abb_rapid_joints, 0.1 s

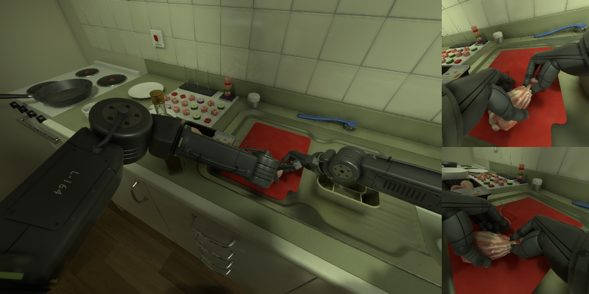R joints 74 68 -93 110 74 -26 54, 517 -199 15, -5 56 -82, 100 8 -1, 0, tips 11 35 103, 21 40 105, 5 42 103, -8 36 47, -18 35 43. L joints 95 0 -114 95 42 -58 135, 499 -170 24, 5 -47 -88, -99 -11 0, 52, tips 13 -9 104, 17 -87 105, 4 -62 106, -10 -61 102, -24 -63 91. Torso joints 747. Base. Head 1 44. Camera 136 -1 491, 72 1 -70, 2 -100 0
T_ROB_R: MoveAbsJ [74.0,68.5,-93.4,110.2,74.2,-26.5,53.5], vmax, fine, tool0;
T_ROB_R: g_MoveTo 0.0;
T_ROB_R: Set_thumb [11.2,35.1,103.4];
T_ROB_R: Set_index [21.2,40.1,104.9];
T_ROB_R: Set_middle [4.7,42.3,102.9];
T_ROB_R: Set_ring [-8.1,35.6,47.2];
T_ROB_R: Set_little [-18.2,34.7,42.9];
T_ROB_L: MoveAbsJ [94.8,-0.1,-113.6,95.1,41.8,-58.1,134.7], vmax, fine, tool0;
T_ROB_L: g_MoveTo 52.5;
T_ROB_L: Set_thumb [13.0,-9.4,104.5];
T_ROB_L: Set_index [17.4,-86.8,105.0];
T_ROB_L: Set_middle [3.6,-62.0,105.5];
T_ROB_L: Set_ring [-10.3,-61.0,102.1];
T_ROB_L: Set_little [-23.5,-63.3,91.5];
Set_torso [747.4];
Set_base [0.0,0.0,0.0];
Set_head [0.9,44.0];

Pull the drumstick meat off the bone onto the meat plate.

T_ROB_R: MoveAbsJ [74.1,68.6,-93.3,110.4,74.3,-26.7,53.6], vmax, fine, tool0;
T_ROB_R: Set_thumb [13.6,44.8,100.0];
T_ROB_R: Set_index [17.3,31.8,101.5];
T_ROB_R: Set_middle [4.6,40.7,102.3];
T_ROB_R: Set_ring [-8.2,34.9,47.6];
T_ROB_R: Set_little [-17.9,34.7,42.9];
T_ROB_L: MoveAbsJ [94.6,-0.2,-113.6,95.0,41.7,-58.1,134.7], vmax, fine, tool0;
T_ROB_L: g_MoveTo 35.8;
T_ROB_L: Set_thumb [13.0,-13.1,104.5];
T_ROB_L: Set_index [17.3,-87.0,105.1];
T_ROB_L: Set_middle [3.6,-56.5,105.5];
T_ROB_L: Set_ring [-10.3,-56.1,102.1];
T_ROB_L: Set_little [-23.5,-57.4,91.5];
Set_base [0.0,0.1,0.0];
Set_head [1.0,44.0];
